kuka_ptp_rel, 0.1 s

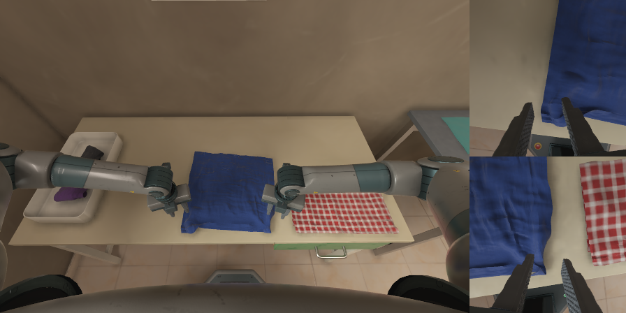R joints 53 38 -97 120 -131 81 -75, 394 -156 896, 0 -1 -100, -30 -95 1, 42. L joints 61 45 -108 122 -133 71 -75, 401 210 895, 4 0 -100, 29 -96 1, 43. Torso joints 937. Base. Head 0 55. Camera 128 0 1651, 57 0 -82, 0 -100 0

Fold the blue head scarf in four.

R: PTP_REL {A1 -0.25, A2 0.05, A3 1.13, A4 -0.39, A5 0.52, A6 0.41, A7 3.02}
L: PTP_REL {A1 0.46, A2 -0.17, A3 0.58, A4 -1.02, A5 1.97, A6 -0.02, A7 2.13}
L: GRIP(42.8)
